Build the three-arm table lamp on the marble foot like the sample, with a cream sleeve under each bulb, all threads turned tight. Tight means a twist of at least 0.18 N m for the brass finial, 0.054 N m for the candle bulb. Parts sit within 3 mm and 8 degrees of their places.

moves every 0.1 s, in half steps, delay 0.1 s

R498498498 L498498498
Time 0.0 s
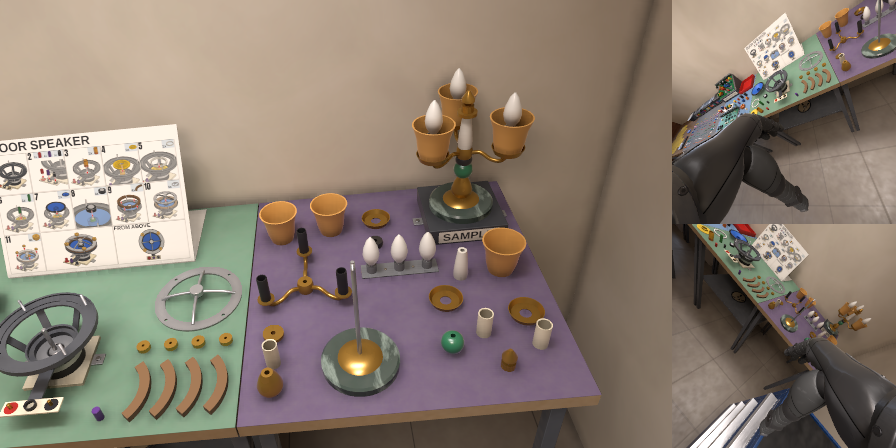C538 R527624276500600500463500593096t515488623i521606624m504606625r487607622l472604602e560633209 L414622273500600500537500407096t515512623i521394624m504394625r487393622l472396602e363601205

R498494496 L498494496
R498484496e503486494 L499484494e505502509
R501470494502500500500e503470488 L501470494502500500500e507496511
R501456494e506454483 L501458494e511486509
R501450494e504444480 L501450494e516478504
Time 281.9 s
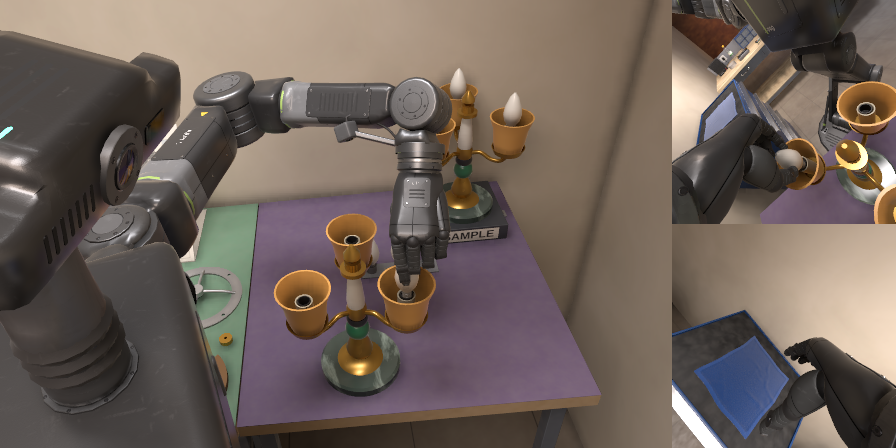C538 R577575225500600500593500537096t515488623i521606624m504606625r487607622l472604602e498573190 L514635394500600500514500599015t516475625i515434626m506456572r490458564l478460558e451596447

Lt496490498i503510497
Lt495489498i504511497
Lt495488498i506511497
Lt495487498i506512497
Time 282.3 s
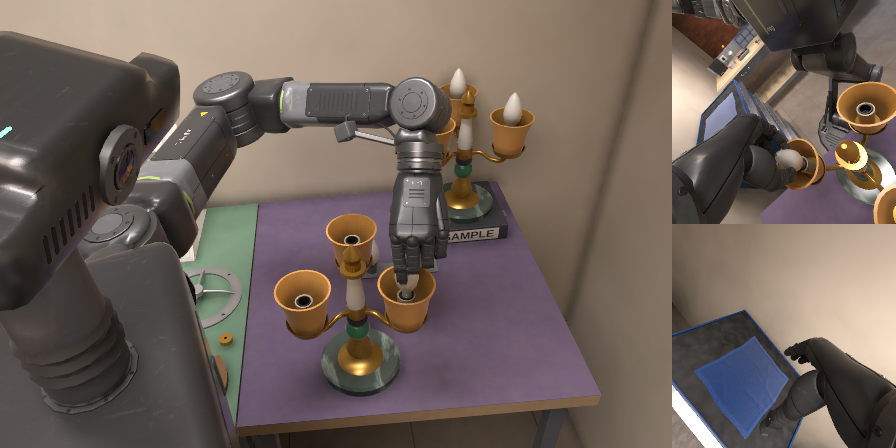C538 R577575225500600500593500537096t515488623i521606624m504606625r487607622l472604602e498573190 L514635394500600500514500599014t510474625i520434626m506456572r490458564l478460558e451596447

Lt496486498i504513497
Lt498486499i502513498
Lt500486499i500512498
L500500500t497496500i503503500
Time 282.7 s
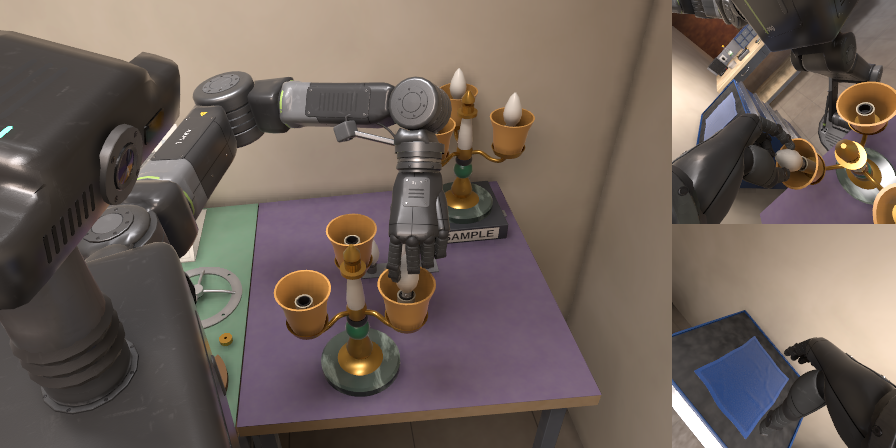C538 R577575225500600500593499537096t515488623i521606624m504606625r487607622l472604602e498573190 L514635394500600500514500599007t501470625i529440626m506456572r490458564l478460558e451596447

Lt496499499i504500499
Lt497501499i504498499
Lt501504500i500495500
Lt508507500i492492500
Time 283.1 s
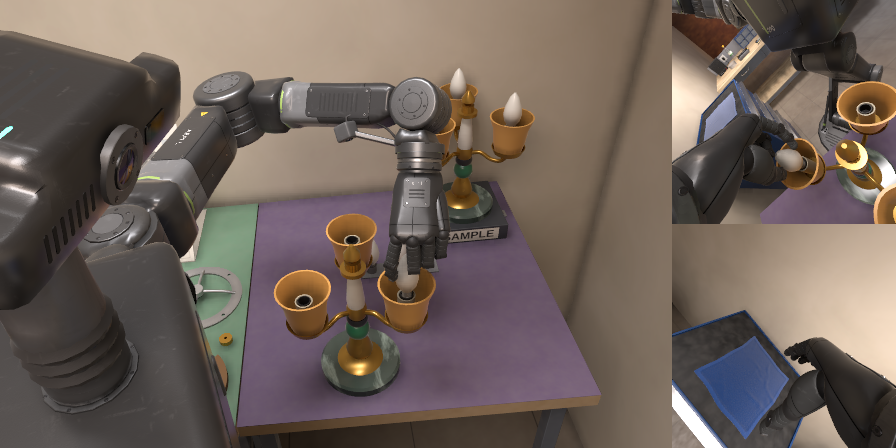C538 R577575225500600500593500537096t515488623i521606624m504606625r487607622l472604602e498573190 L514635394500600500514500599008t498470624i533438625m506456572r490458564l478460558e451596447

Lt515508500i485492500
Lt516506500i484495500
Lt511501500i490500500
Lt505494499i496506499
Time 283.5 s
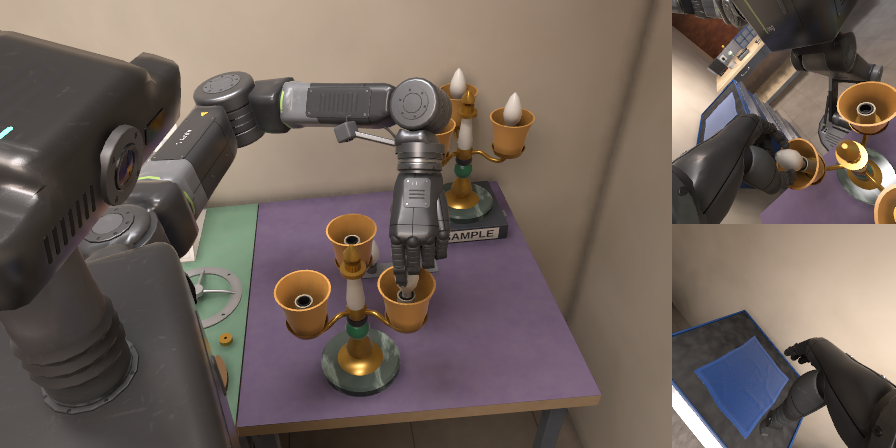C538 R577575225500600500593500537096t515488623i521606624m504606625r487607622l472604602e498573190 L514635394500600500514500599020t515478625i515431626m506456572r490458564l478460558e451596447

Lt502489498i501511498
Lt499489498i502511498
Lt498491499
Lt497491499i503510498
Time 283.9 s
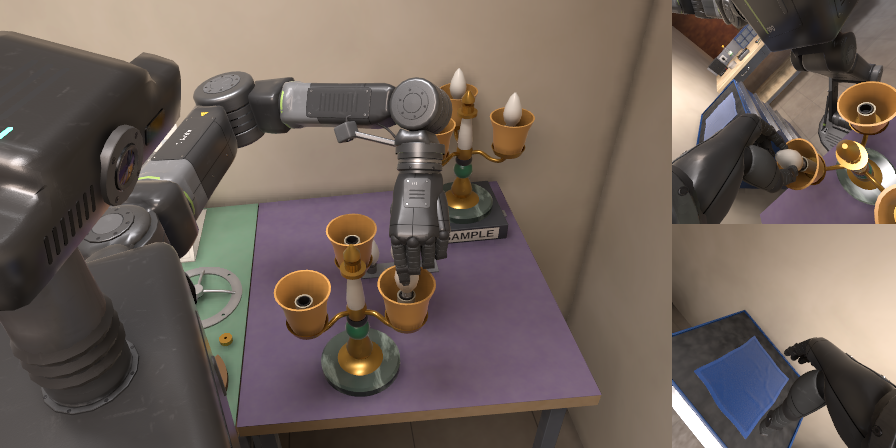C538 R577575225500600500593500537096t515488623i521606624m504606625r487607622l472604602e498573190 L514635394500600500514500599014t516474624i516434625m506456572r490458564l478460558e451596447

Lt496491499i504510498
Lt495490498i505511497
Lt495488498i505511497
Lt495487498i504512497
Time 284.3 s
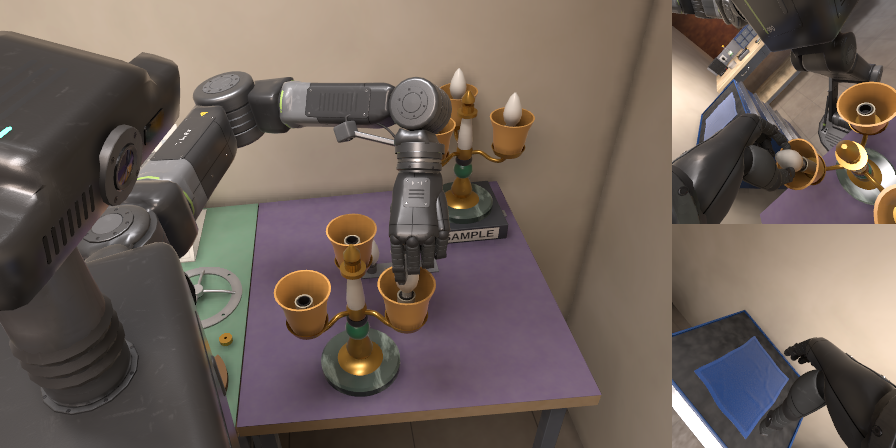C538 R577575225500600500593500537096t515488623i521606624m504606625r487607622l472604602e498573190 L514635394500600500514500599012t508473625i522436626m506456572r490458564l478460558e451596447

Lt497487499i503512498
Lt499487499i502512498
Lt497496500i504504500
Lt497499500i504500500
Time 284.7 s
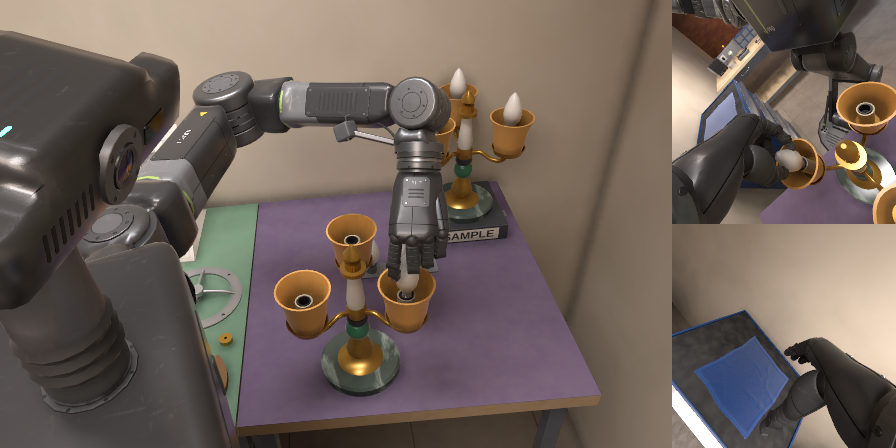C538 R577575225500600500593500537096t515488623i521606624m504606625r487607622l472604602e498573190 L514635394500600500514500599004t500468625i530441626m506456572r490458564l478460558e451596447

Lt496501500i504498500
Lt499503500i502496500
Lt505507500i495493500
L498500502t513509500i487491500
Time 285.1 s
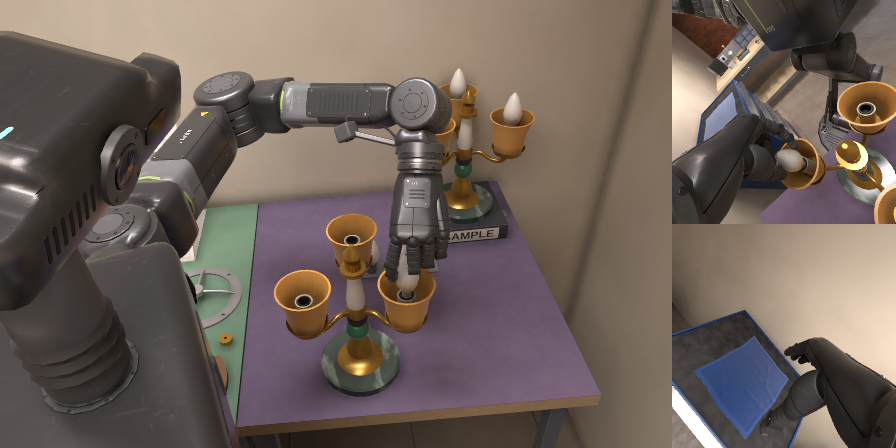C538 R577575225500600500593500537096t515488623i521606624m504606625r487607622l472604602e498573190 L514635394500600500514500599010t499471625i531437626m506456572r490458564l478460558e451596447

Lt517508500i483493500
Lt514503499i488498499
Lt507496499i494504499
Lt503491499i500509499
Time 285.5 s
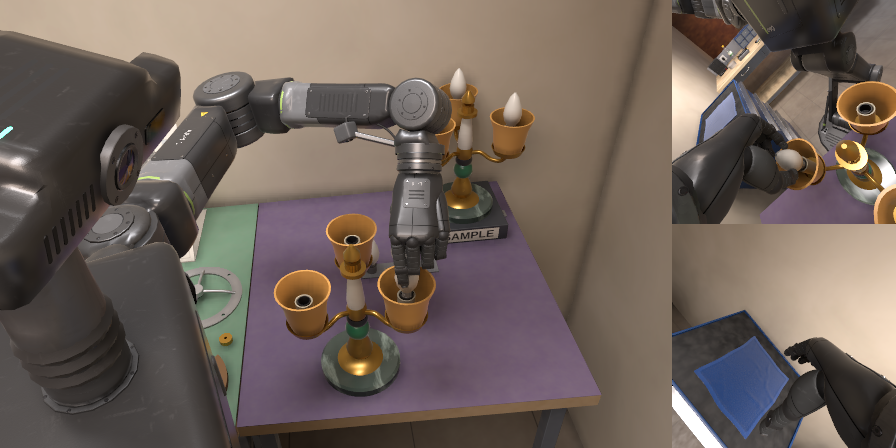C538 R577575225500600500593500537096t515488623i521606624m504606625r487607622l472604602e498573190 L514636394500600500514500599018t516476624i515432625m506456572r490458564l478460558e451596447

Lt500489499i501511499
Lt498491499
L500500502t497492499i502509498
Lt496491498i504509497
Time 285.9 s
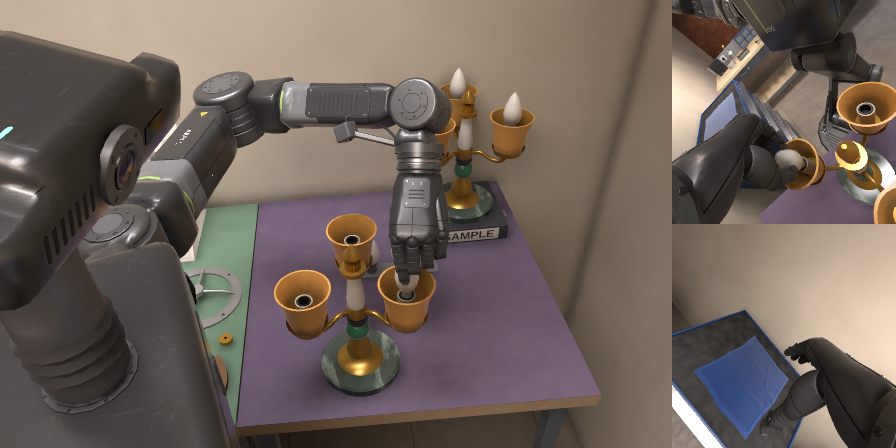C538 R577575225500600500593500537096t515488623i521606624m504606625r487607622l472604602e498573190 L514635394500600500514500599013t516473625i515435626m506456572r490458564l478460558e451596447

Lt495490498i505510497
Lt494489498i505510497
Lt495488498i505511497
Lt496487499i504511498
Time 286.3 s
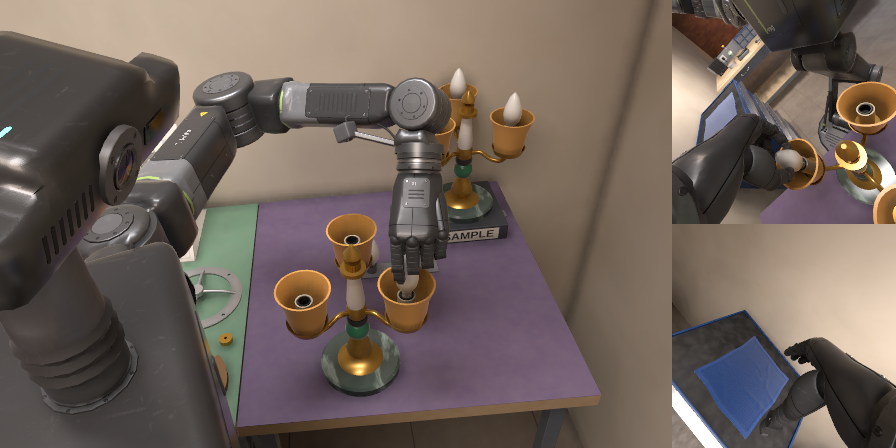C538 R577575225500600500593499537096t515488623i521606624m504606625r487607622l472604602e498573190 L514636394500600500514500599011t508472625i523437625m506456572r490458564l478460558e451596447

Lt497487499i502512498
Lt499487499i500511498
Lt496497500i504501500
Lt495501500i505498500
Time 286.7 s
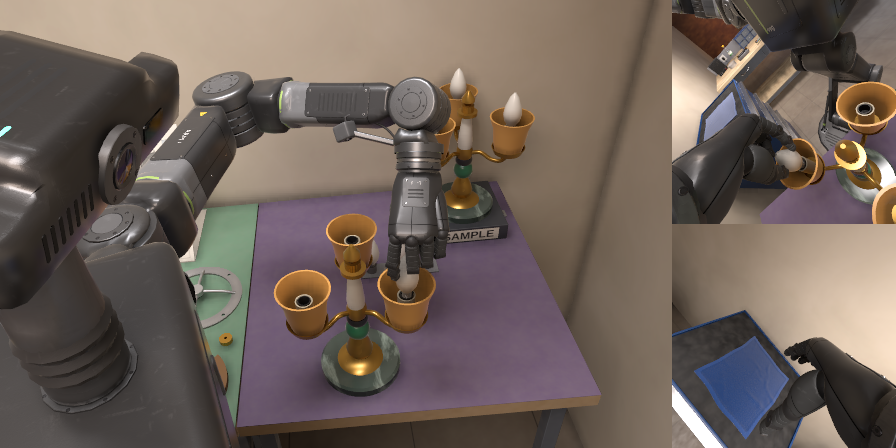C538 R577575225500600500593499537096t515488623i521606624m504606625r487607622l472604602e498573190 L514635394500600500514500599004t500468625i529442626m506456572r490458564l478460558e451596447

Li504496500
Lt502505500i498493500
Lt510508500i490491500
Lt516509500i484492500
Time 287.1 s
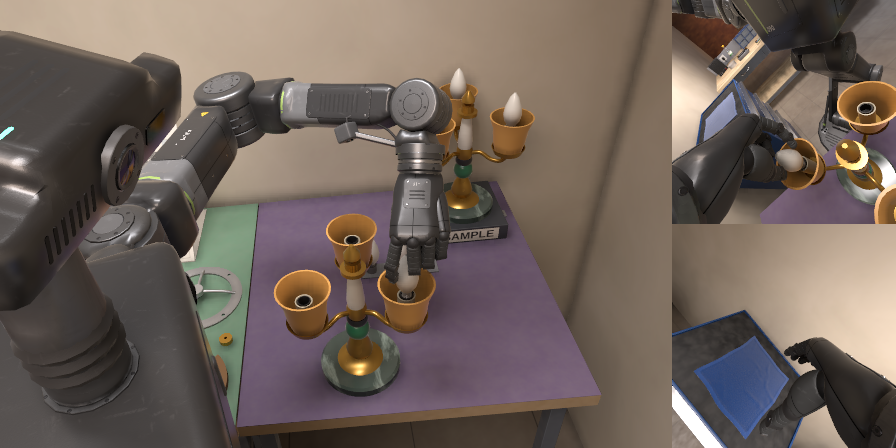C538 R577575225500600500593500537096t515488623i521606624m504606625r487607622l472604602e498573190 L514636394500600500514500599012t501472625i528434626m506456572r490458564l478460558e451596447

Lt516506500i486496500
Lt510500499i492502499
Lt504493499i498508499
Lt501489498i501511498
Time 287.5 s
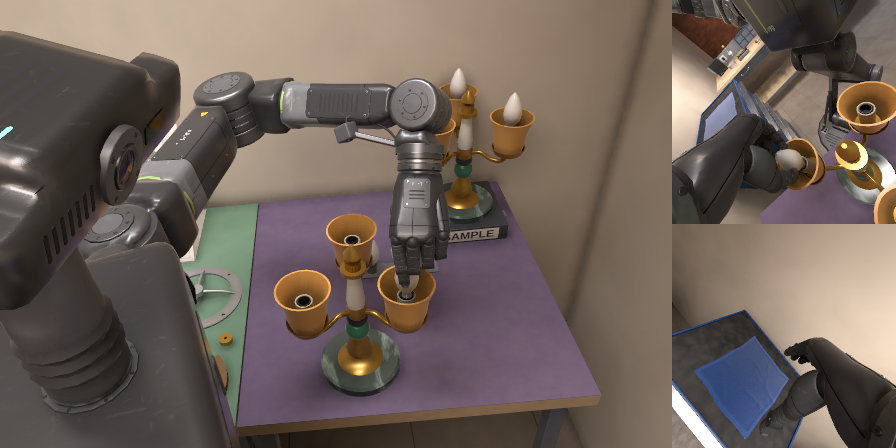C538 R577575225500600500593500537096t515488623i521606624m504606625r487607622l472604602e498573190 L514636394500600500514500599017t517476625i515433625m506456572r490458564l478460558e451596447

Lt498489498i501511498
Li502510498
Lt497490498i503510498
Lt495489498i504510498
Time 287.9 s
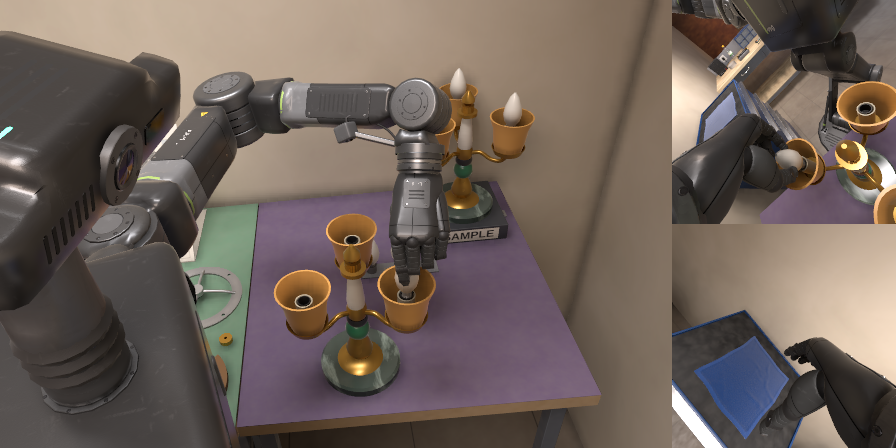C538 R577575225500600500593500537096t515488623i521606624m504606625r487607622l472604602e498573190 L514636394500600500514500599015t515475625i516434626m506456572r490458564l478460558e451596447

Lt495488498i505511497
Lt495487498i506512497
Lt496486498i505512497
Lt497486499i503513498
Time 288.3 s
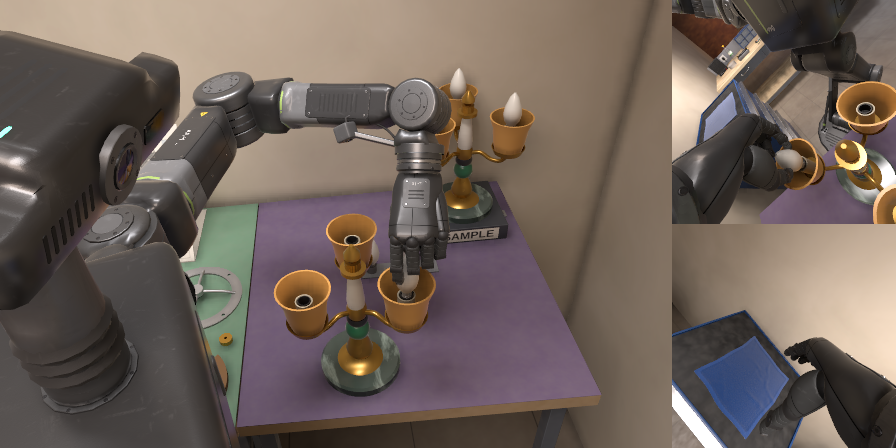C538 R577575225500600500593500537096t515488623i521606624m504606625r487607622l472604602e498573190 L514636394500600500514500599010t506472625i525437625m506456572r490458564l478460558e451596447

Lt499486499i501512498
Lt497496500i503503500
Lt496499500i503499500
Lt496501500i504497500
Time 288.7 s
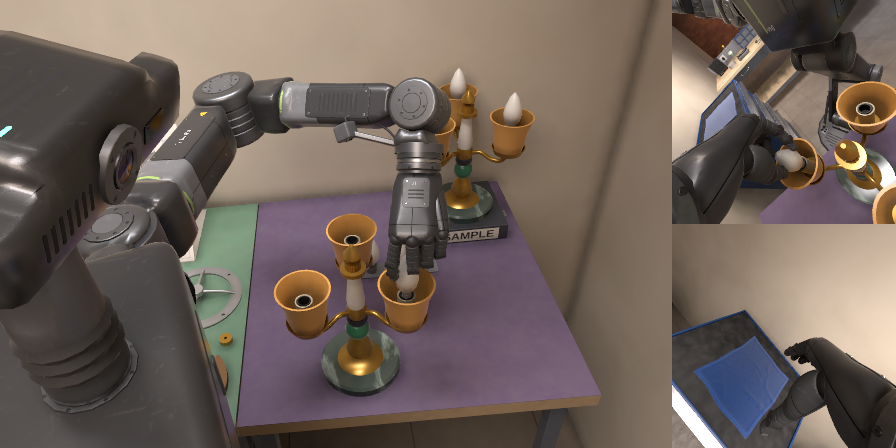C538 R577575225500600500593500537096t515488623i521606624m504606625r487607622l472604602e498573190 L514636394500600500514500599006t499469625i531441626m506456572r490458564l478460558e451596447

Lt499503500i500496500
Lt507507500i494493500
Lt514508500i486492500
Lt517507500i484494500
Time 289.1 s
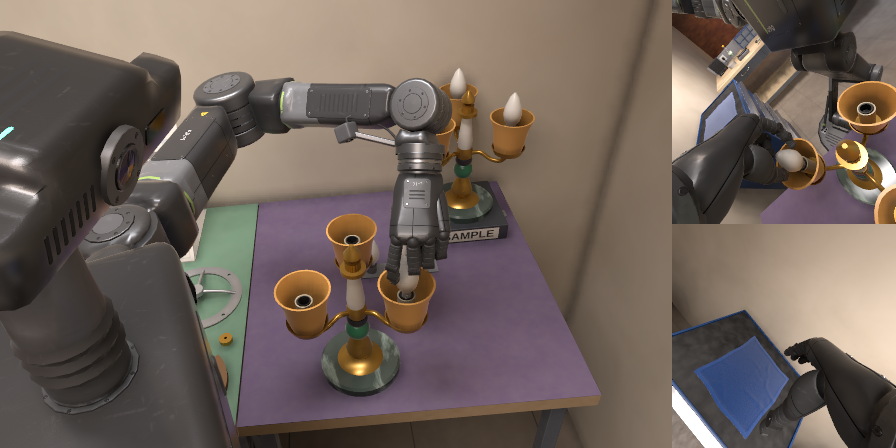C538 R577575225500600500593500537096t515488623i521606624m504606625r487607622l472604602e498573190 L514636394500600500514500599015t505474625i525433626m506456572r490458564l478460558e451596447

Lt512502499i489499499
Lt507495499i496505499
Lt502490498i500510498
Lt500489498i501511498
